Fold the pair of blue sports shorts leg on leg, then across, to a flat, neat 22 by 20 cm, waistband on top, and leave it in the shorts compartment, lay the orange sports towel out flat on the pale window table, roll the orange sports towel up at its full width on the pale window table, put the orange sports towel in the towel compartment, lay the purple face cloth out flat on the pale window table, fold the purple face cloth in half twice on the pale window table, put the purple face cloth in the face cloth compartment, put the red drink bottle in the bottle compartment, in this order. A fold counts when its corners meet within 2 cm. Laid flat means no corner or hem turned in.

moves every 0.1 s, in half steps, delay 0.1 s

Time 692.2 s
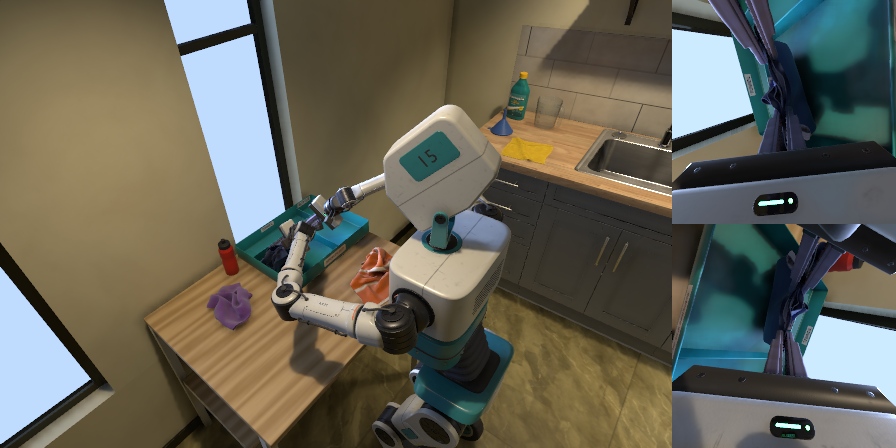C538 R452753563433570524436429529005e568687559 L432758547459570558548571448009e455709433

R516526485 L513520489505500505500
R515526487501500502500 L513522489503498505500
R515526487 L513524489505498505500
R515526487 L512522491505500505500
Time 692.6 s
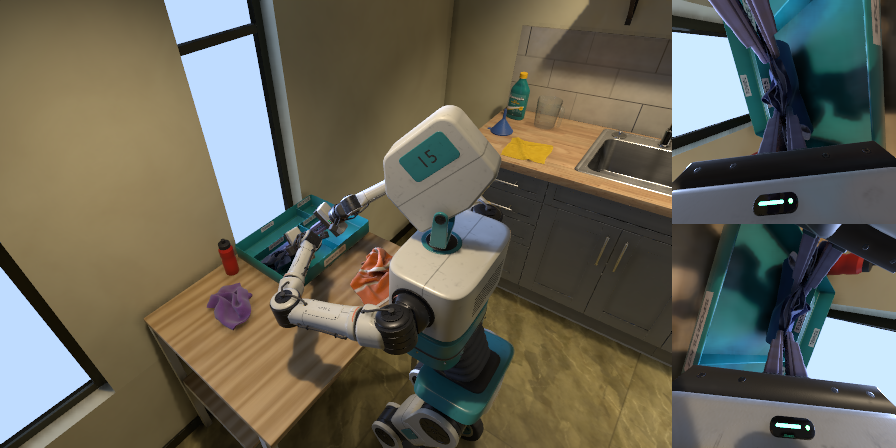C538 R455759560432569525437428529005e570690560 L435763544455566560545575451009e454712430

R508516492
L500504498
hold
hold
hold
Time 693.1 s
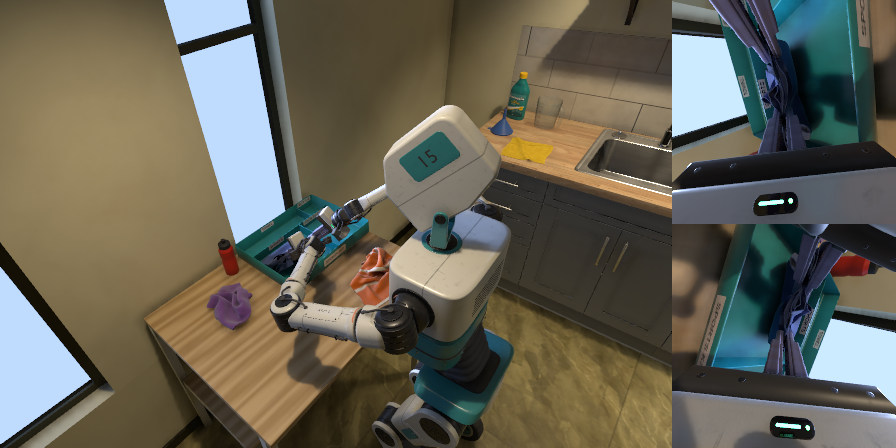C538 R457762559432569525437428529005e571692561 L437765543454564561543576452009e454714428

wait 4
R504506499 L502504499
R507514496499500498500 L507510497
R509518496497500495500e500500500 L509514498500500498500
R509516496e500498500 L509514498499500498500
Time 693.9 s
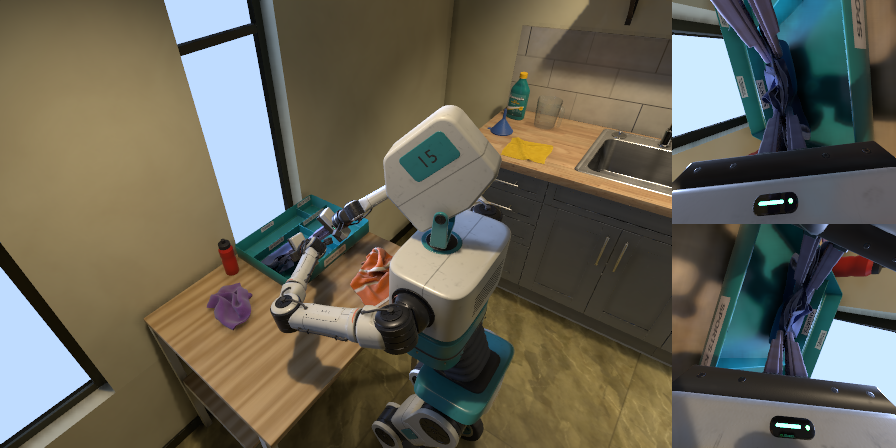C538 R458764558433570524436429530005e572693561 L438767543455565561544576452009e454715428

R509516496499500498500 L507512497
R511516498497500497500 L509512498
R511516498497500495500 L508512500500500498500
R508516500 L508512502
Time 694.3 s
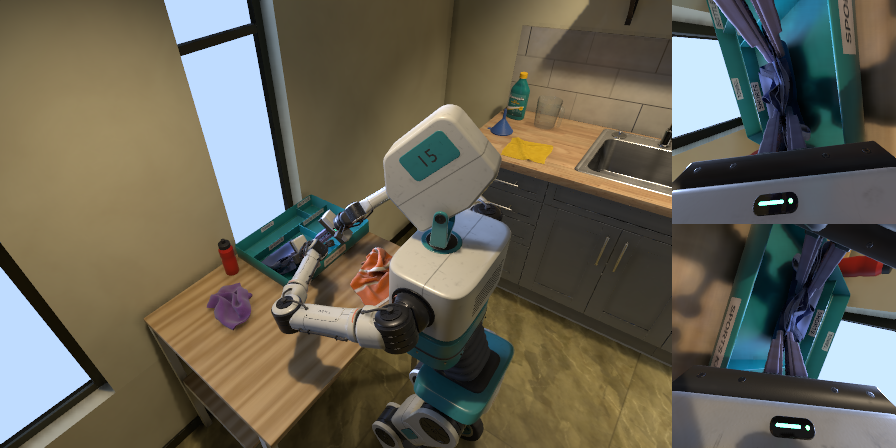C538 R460767557435572523434431531005e572693561 L439770542455566561544575451009e454716428

R508516500497500497500 L508512502499500498500
R508516500497500497500 L508514500
R510516500497500495500 L508514502499500498500
R508516502497500495500 L508512502
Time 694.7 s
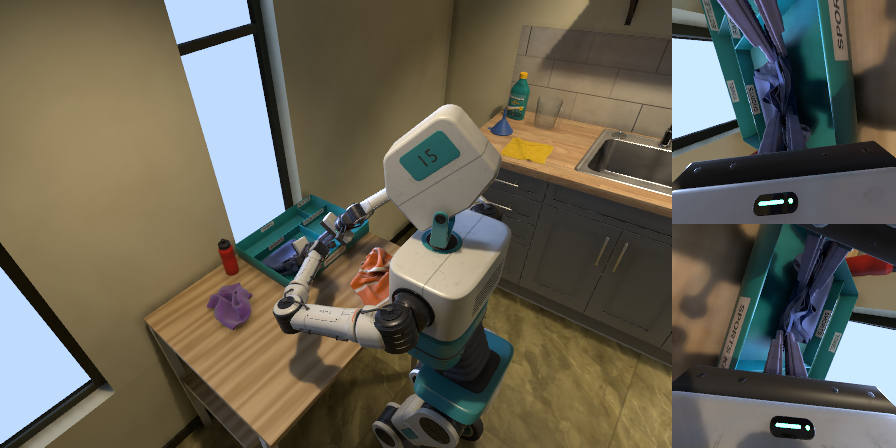C538 R462771557437574521433433532005e572694561 L441773543456567560545574451009e455717429

R508516502497500497500 L508512502499500498500
R510518502497500497500 L508512502
R510516502497500495500 L509512504
R508514502 L507512504499500498500
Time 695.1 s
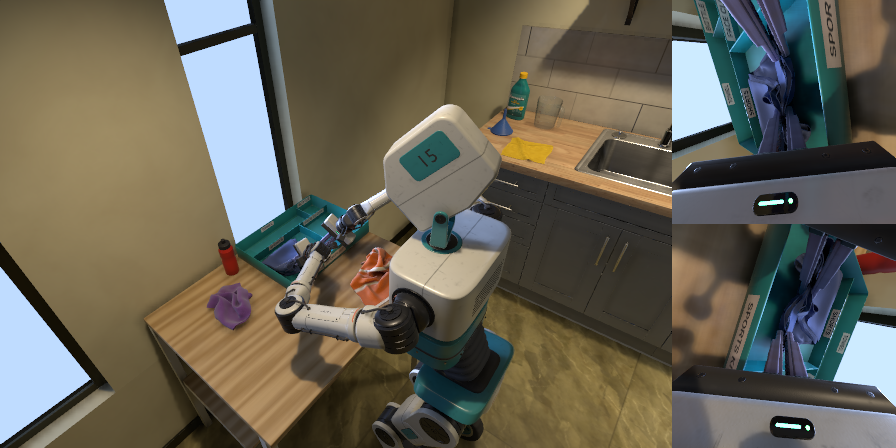C538 R464774558439577520431436534005e573695561 L443775543457568560546573450009e456719430

R504510501499500498500 L504508501
L502502500500500500500
hold
hold
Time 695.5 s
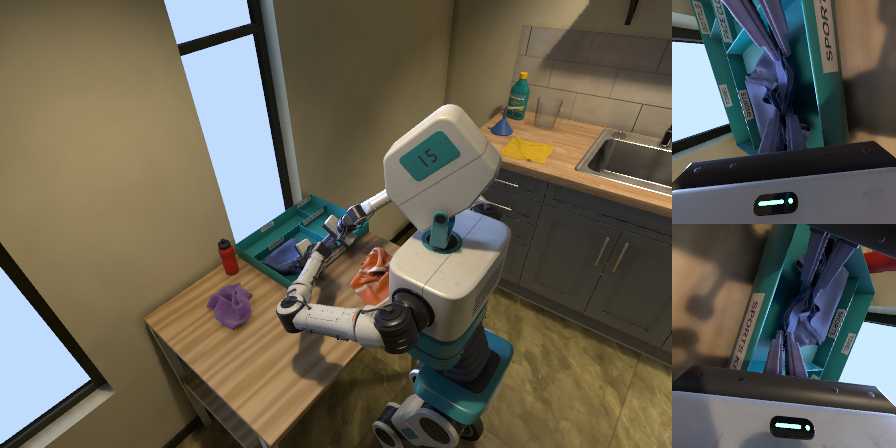C538 R465776558440578519430438535005e573695561 L444776543457569559547572449009e457719431

L499496504500500500510
L496492507500500500526
L494488509
L492488508500500500540
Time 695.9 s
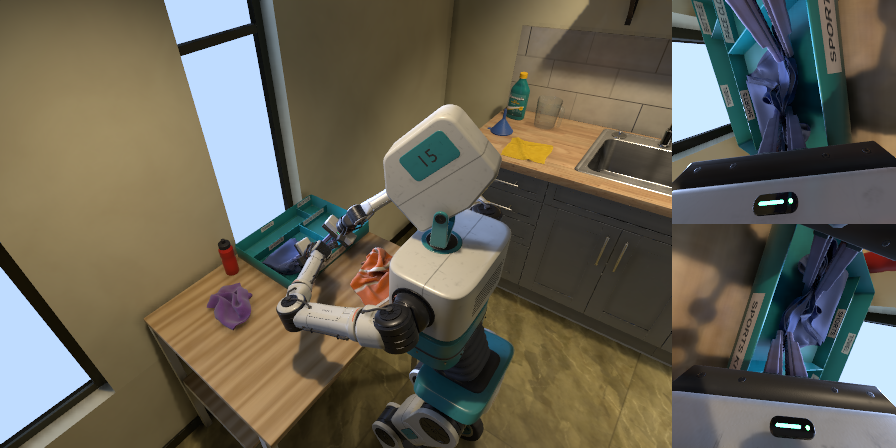C538 R465776558440578519430438535005e573695561 L443775544457569559547572449011e457719432

L492488508500500500531
L492486508500500500527
L490486510
L491488510
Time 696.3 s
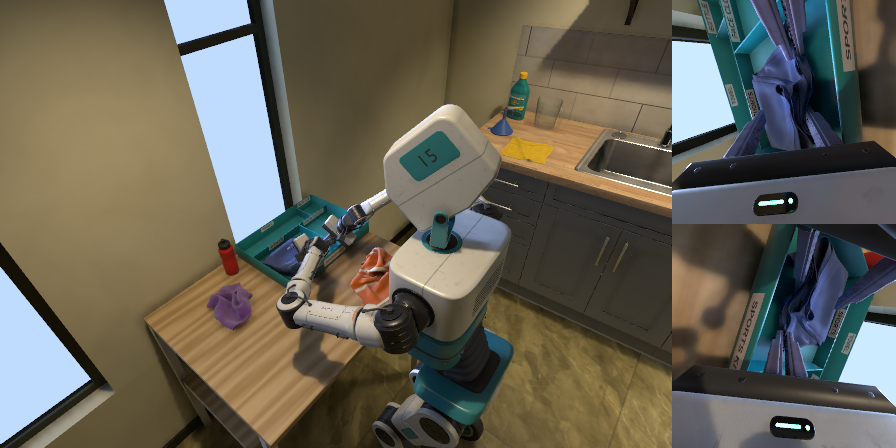C538 R465776558440578519430438535005e573695561 L441772546457569559547572449070e457717433

hold
L498496501
hold
L498500500
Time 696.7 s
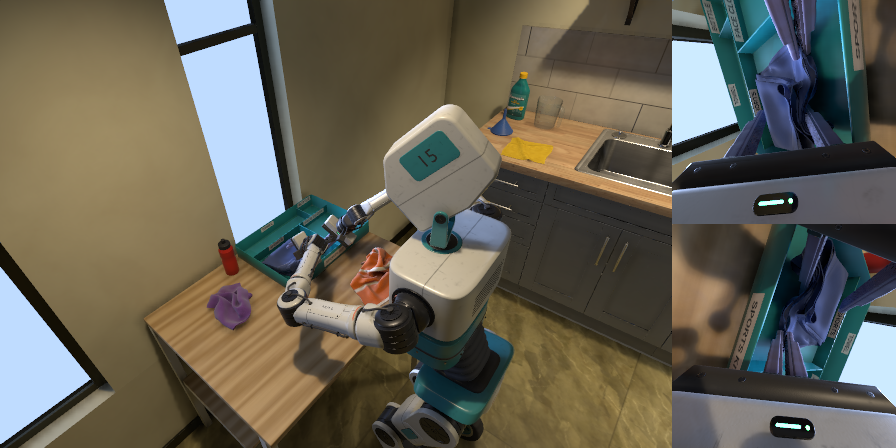C538 R465776558440578519430438535005e573695561 L440771547458569559547572449070e458716434

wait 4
L497500495
L493502488
L491502486
L491500486
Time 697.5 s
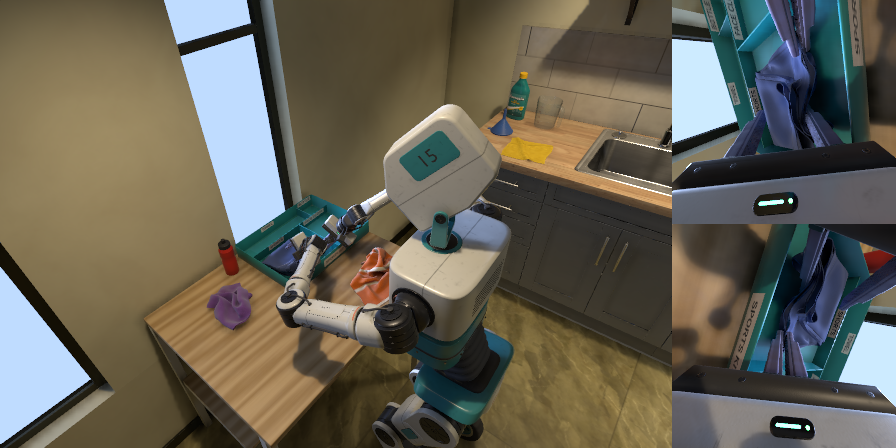C538 R465776558440578519430438535005e573695561 L440771546457569559547572449070e457716433

L491500486
L493502486
L493500486
L491500486
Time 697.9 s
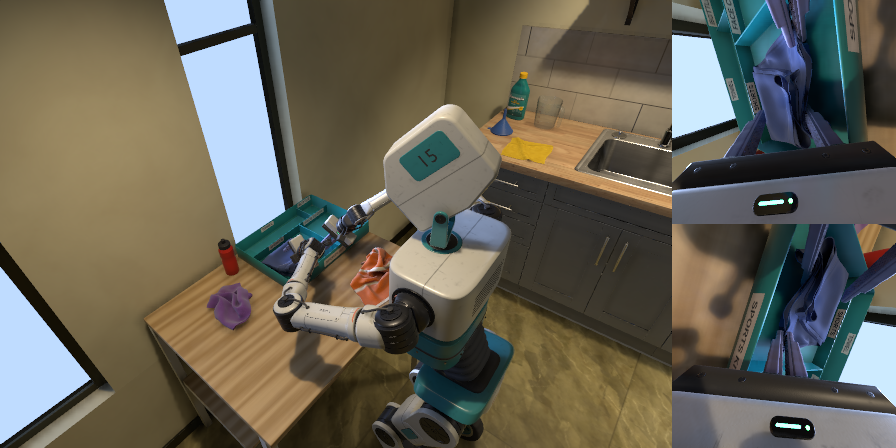C538 R465776558440578519430438535005e573695561 L438772543458569559547572449070e455717429

L489500485
L493500488
L493500488
L493500486
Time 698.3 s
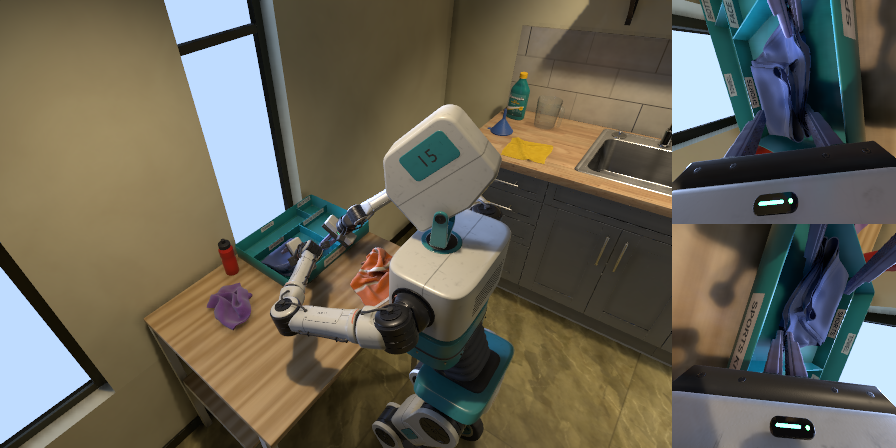C538 R465776558440578519430438535005e573695561 L436771540457569559547572449070e454717426

L491500484e491492486
L493498486
L493496488
L493498488
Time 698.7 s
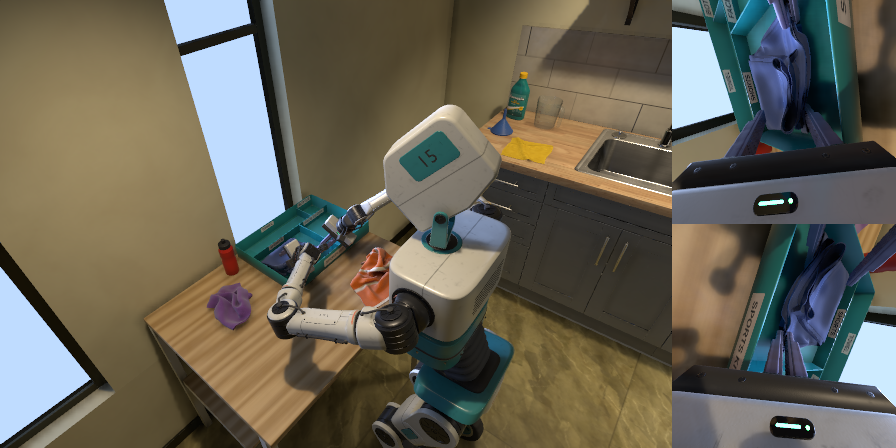C538 R465776558440578519430438535005e573695561 L434771537457569559547572449070e452716423

L496500493
L499500498
hold
hold
R495496503500500500511
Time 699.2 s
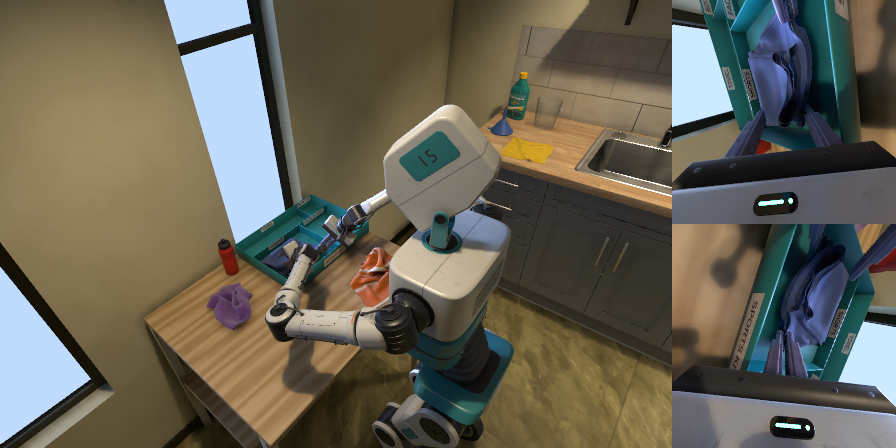C538 R465776558440578519430438535005e573695561 L433771535458569559547572449070e451715422

R491492504500500500527
R488490506
R491490504
R495494503
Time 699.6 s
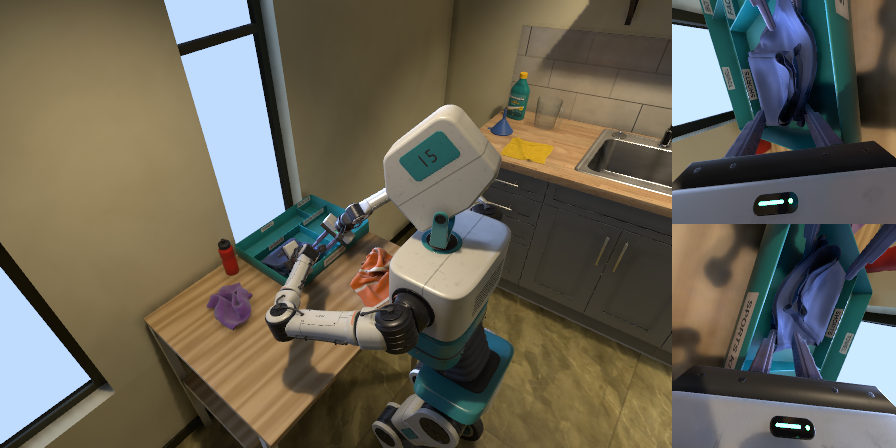C538 R463775559440578519430438535032e572695561 L433771535457569559547572449070e451715422

hold
hold
hold
R511488496 L506488485
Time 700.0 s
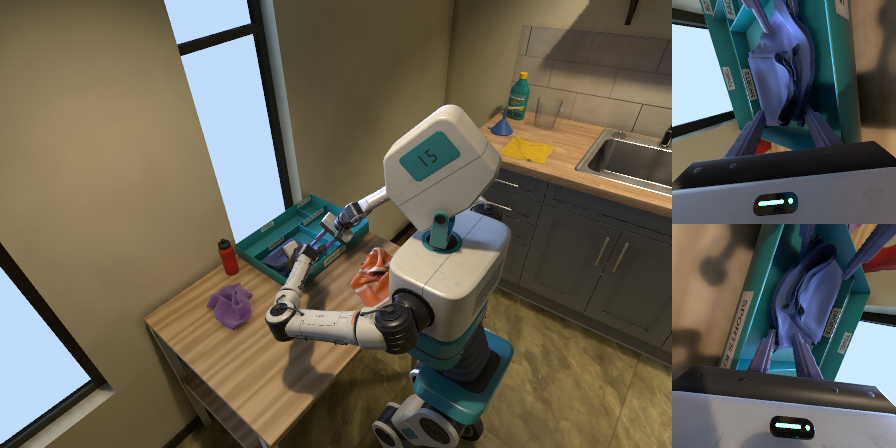C538 R462774559440578519430438535032e571694561 L433771535457569559547572449070e451715422

R522474493e523480507 L509476471
R525466491e527476508 L510470465502500500500
R525466491e521476505 L514472468
R525466491 L513470472
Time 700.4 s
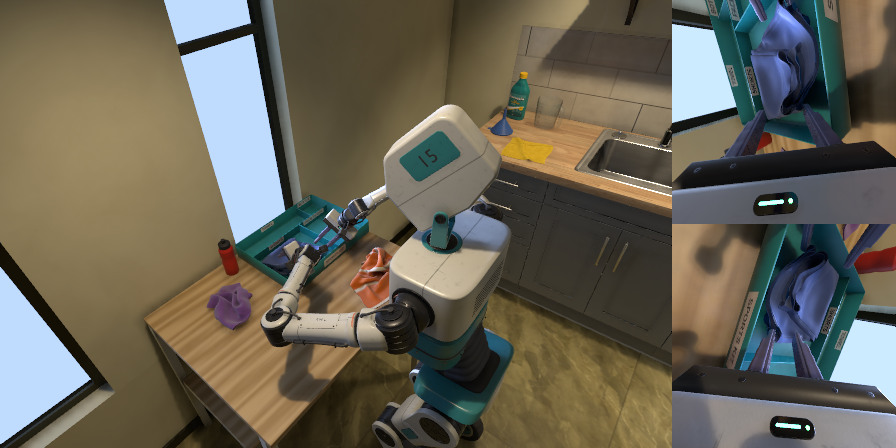C538 R467768558440578519430437535032e575691562 L435766529457568559547573450070e449714417

R525464491 L514468475
R522464493 L514466475
R524466495500498498510 L514470475497502497500e492474480
R524466495503496497500 L512468474493506496500
